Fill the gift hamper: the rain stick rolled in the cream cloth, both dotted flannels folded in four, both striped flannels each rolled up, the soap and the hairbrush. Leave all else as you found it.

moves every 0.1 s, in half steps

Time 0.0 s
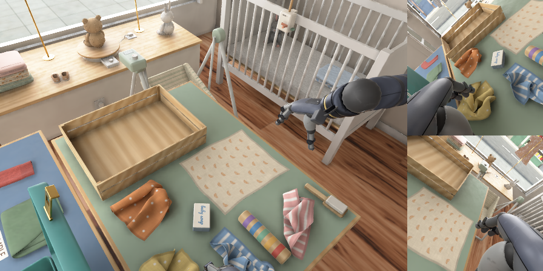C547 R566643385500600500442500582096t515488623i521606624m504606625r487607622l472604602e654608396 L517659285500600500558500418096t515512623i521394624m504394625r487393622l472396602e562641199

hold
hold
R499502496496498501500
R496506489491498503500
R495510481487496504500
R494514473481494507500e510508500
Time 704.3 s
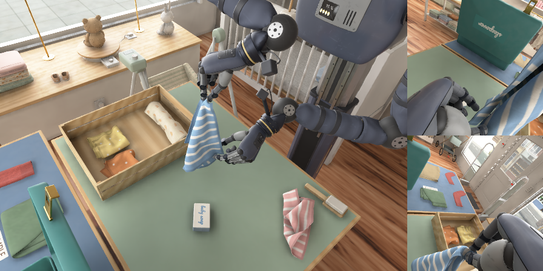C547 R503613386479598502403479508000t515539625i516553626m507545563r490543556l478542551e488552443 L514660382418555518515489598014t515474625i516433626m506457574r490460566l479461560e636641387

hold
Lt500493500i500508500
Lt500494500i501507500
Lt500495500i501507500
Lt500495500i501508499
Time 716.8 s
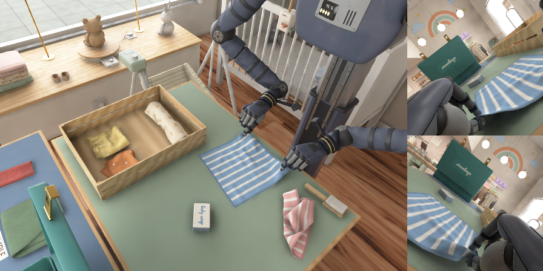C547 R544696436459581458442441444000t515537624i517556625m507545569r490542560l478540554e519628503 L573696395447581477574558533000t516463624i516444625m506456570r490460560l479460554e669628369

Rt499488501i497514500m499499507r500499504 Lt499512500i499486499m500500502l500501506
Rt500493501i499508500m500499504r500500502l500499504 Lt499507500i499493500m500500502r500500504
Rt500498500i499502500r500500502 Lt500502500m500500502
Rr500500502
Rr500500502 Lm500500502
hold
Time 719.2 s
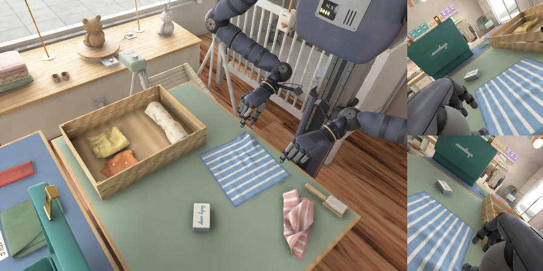C547 R542682434477594474425466443021t515521624i515572626m507544574r490540566l478539559e512621510 L571682393465593493583534544022t515479624i515428625m507457574r490460566l479461559e671623361

R452502460511506484500e465484476 L438502457514498486500
R447502455511506484500e467482476 L433502450515500484500
R443504452511506484500e471484477 L432504448514500486500
R443506452509506485500e472484475 L431506450514498488500
R446506457508506487500e474486473 L434506455512498488500
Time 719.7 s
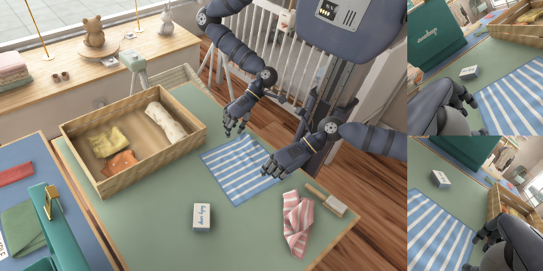C547 R530683424488598484419481445021t515521624i515572626m507544574r490540566l478539559e504617503 L556683382476597504586519548022t515479624i515428625m507457574r490460566l479461559e657624352

R450506461508506487500e478486474 L442506458512500488500
R455508466508504489500e482488477 L449510463510500489500
R460512469506504491500e485490479 L457514469508498491500
R464520472505504493500 L461520475507498493500
R465526476505504493500 L465524478507500493500
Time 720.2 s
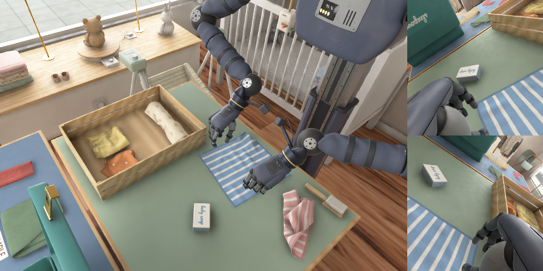C547 R518686414498600491415493448021t515522624i515572626m507544574r490540566l478539559e500614497 L542686373485598513587507550022t515479624i515428625m507457574r490460566l479461559e643624346

R469528479503502492500 L469528481507500495500
R475526482503502494500 L474528484505500497500
R482522487 L482524489503500496500
R487516492502500498500 L487516494
R492508497 L494508497
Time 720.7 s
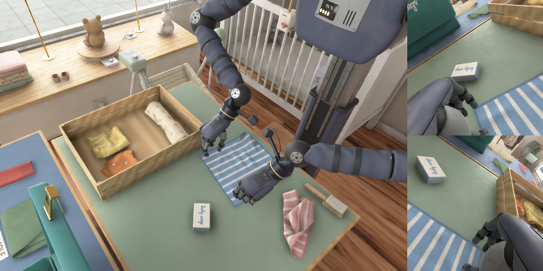C547 R511693409503600494414500449021t515521624i515572626m507544574r490540566l478539559e500615493 L535693368489598518587500550022t515479624i515428625m507457574r490460566l479461559e636624346

hold
hold
R500502500t500499500i500501500 L500502500
R500508500 L500506502
R502512500 L499512504
R502514500 L500516502
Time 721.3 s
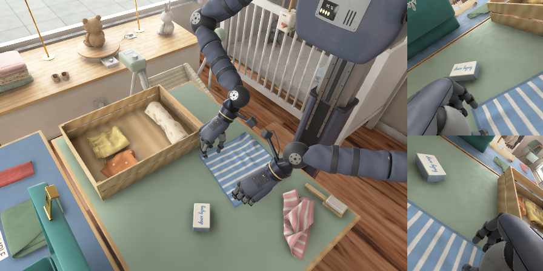C547 R511695409503600494414500449022t515521624i515573626m507544574r490540566l478539559e500615493 L535694368489598518587501550022t515479624i515428625m507457574r490460566l479461559e635625347

R502516500 L498516502
R502516498 L497516504
R500514500 L500514502
R498510500 L500510502
Le495498495
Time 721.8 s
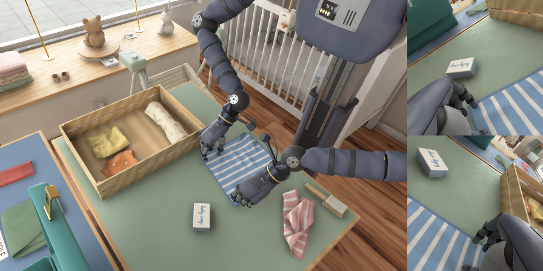C547 R511699409503600495414500449022t515521624i515573626m507544574r490540566l478539559e501617492 L534699369489598518587501550022t515479624i515428625m507457574r490460566l479461559e634626349

Re497498495
hold
hold
hold
R502502500 L500502500
R502506500 L500506502
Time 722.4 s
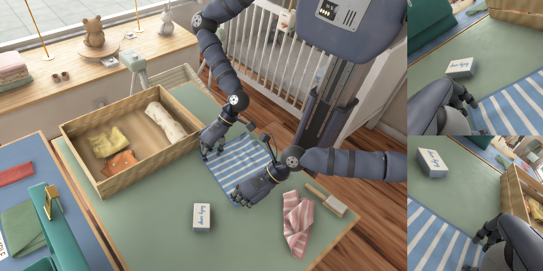C547 R511699409503600494414500449022t515521624i515573626m507544574r490540566l478539559e501617492 L534699369489598518587501550022t515479624i515428625m507457574r490460566l479461559e634626348

R500508500 L500508502
R500508500 L500510502
R500508500 L500510502
R502508500i500501500 L500512502
L500510500t501499500
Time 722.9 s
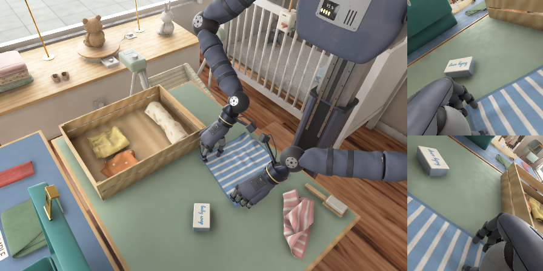C547 R511700409503600494414499449022t514521624i515573626m507544574r490540566l478539559e502617491 L534700369489598518587501550022t514479624i515428625m507457574r490460566l479461559e633626349

R500510500t501499500 L500510500
hold
R500508500
Lt502499500
Ri500501500
Rt502499501
hold
Li500499501
Rt501504500i500495500 Lt501496500i500504500
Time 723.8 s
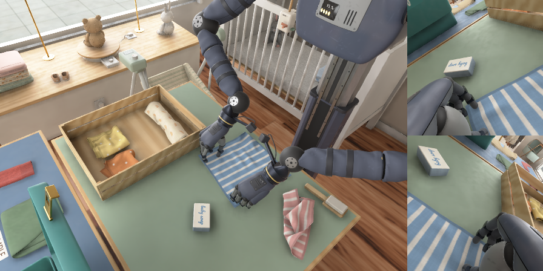C547 R511700409503600494414500449022t514521624i515573625m507544574r490540566l478539559e502617491 L534700369489598518587501550022t515479624i515428625m507457574r490460566l479461559e633626349

Rt501505500 Lt500496500
Ri500495500 Li500505500
Rt501505500i500495500 L502512500t500496500i500505500
Rt500505500i500495500 Li500505500
Rt500505500i500494500 Li500506500
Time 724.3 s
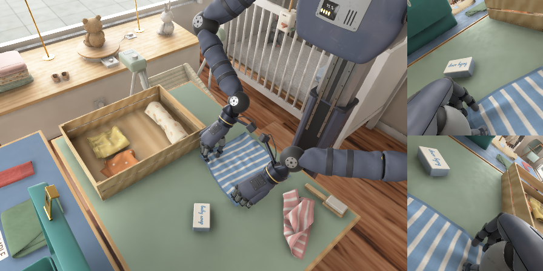C547 R511700409503600494414500449015t515525625i515566626m507543574r490540566l478539559e502617491 L534700370489598518587501550015t516475624i515434626m507457574r490460566l479461559e633626349

Rt500506500i500494500 Lt499496500i500506500
Rt501506500i501494500 Li500506500
Rt501506500i501494500 L502512498t499496500i501506500
R498508502t501507500i501494500 Lt499496500i501506500
Rt500507500i500494500 Lt499496500i501507500
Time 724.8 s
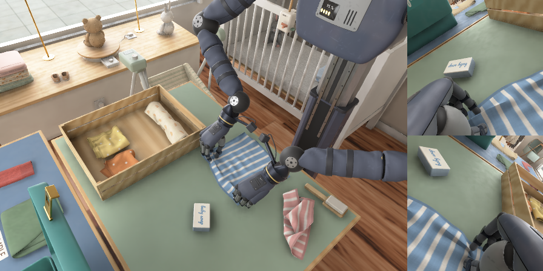C547 R512700409503600494414500449005t515531625i516558626m507543574r490540566l478539559e502617491 L534700370488598518587501550007t516471624i516442626m507457574r490460566l479461559e633626349

Rt500507499i501494499 Lt499495500i500507500
Rt500503499i501493499 Lt500495500i501507499
Ri501494499 Lt499495500i501507498
Ri501494499 L502510498t499495500i501506498
R498508500i501495499 Lt499498500i500501500
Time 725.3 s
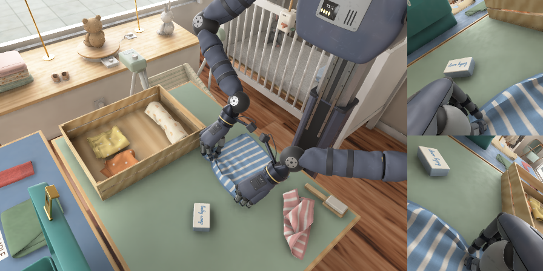C547 R511700409503600494414500449000t515533625i517552626m507543574r490540566l478539559e502617491 L534700370489598518587501550000t516467625i517450625m507457574r490460566l479461559e633626349

Lt500493498i501505499m500500499r500500499
Rt500505499 Lt500488496i502510496m500500497r500500497l501500497
R500510500t500510497i501492497m500500497r500500498l501501498 Lt500487496i502512496
Rt501514496i502488496r500500497 Lm500500497r500500497
R498508502m500500497r500500497l501501497 L500508498m500500497r500500497l501499497
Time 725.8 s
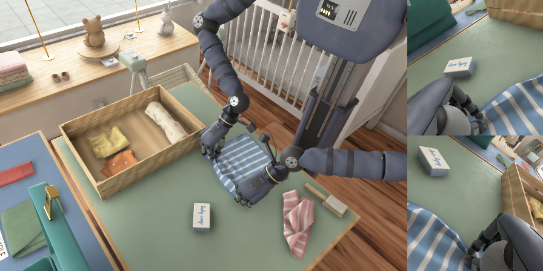C547 R512700409503600494414500449000t516534624i518549625m507544572r490540564l479539557e502617491 L534700370489598518587501550000t516466624i517451625m507456570r490460562l479461556e633626349

Rm500500497r500500497 Lm500500497
R498508500t500515496i501489495m500500497r500500497l500500498 L500510498m500500497r500500497
Rm500500497r500500497l500500498 Lm500500497r500499497l500500498
Rm500500497r500500497l500500498 Lm500500497l500500498
R498510500m500500497l500501498 Lm500500497r500499498
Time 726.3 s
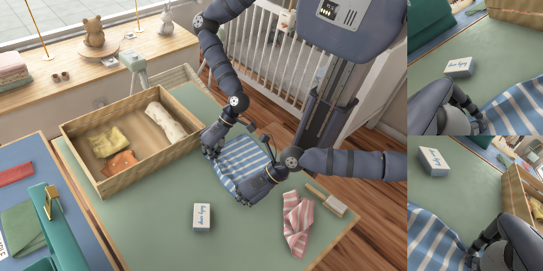C547 R512700409503600494414500449000t515536624i517550625m507544567r490540559l479540554e502617491 L534700370489598518587501550000t516466625i517451625m507456565r490459558l479460553e633626349

Rm500500497r500501497l500501498 Lr499499498l500499499
Rm500500497l500501498 Lm500499498
Rm500501498l500501498 Lr500499499l500499499
Rm500501498r500501499 Lm500499499r500499499l500499499
Rm500501499
Rr499501499 Lr500499499
R498508502r499501499
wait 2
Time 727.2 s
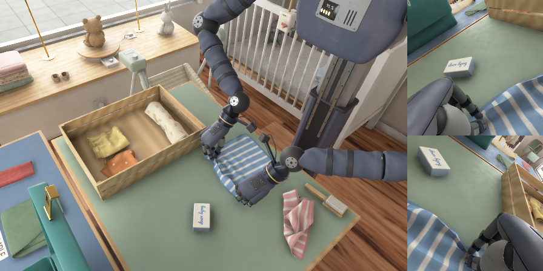C547 R512700409503600494414500449000t515536624i517550625m507545563r490543556l478542551e502617491 L534700370489598518587501550000t516466624i517451625m507455563r490457556l478458551e633626349

R498510502r500501500
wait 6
R498506502t501517495i503484493 L500506498t500484495i502514494
R498504502t501518494i503483492 L502502498
R498496502 L502496500t500484494i501515493
R500490502i503482492 L502488500t500483494i498515493
R502480500t501517494 L502480500
